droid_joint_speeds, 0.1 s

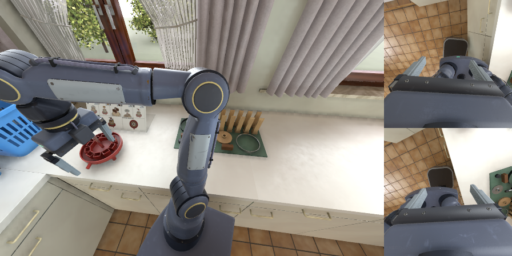R joints -42 2 -12 89 -17 99 28, 339 -165 346, 0 0 -100, 0 -100 0, 110. L joints -31 3 1 76 -18 111 28, 335 172 410, 0 0 -100, 0 -100 0, 110. Torso joints 583. Base. Head -69 46. Camera 1 -75 663, 25 -65 -72, -93 -36 0

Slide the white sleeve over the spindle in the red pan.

[0.03, 0.02, -0.02, 0.03, -0.11, -0.22, 0.57, 0.36, 0.00, 0.00, 0.00, 0.00, 0.00, 0.00, 0.00, 0.00, 0.000, 0.000, 0.000, 0.00, 0.00, 0.00]
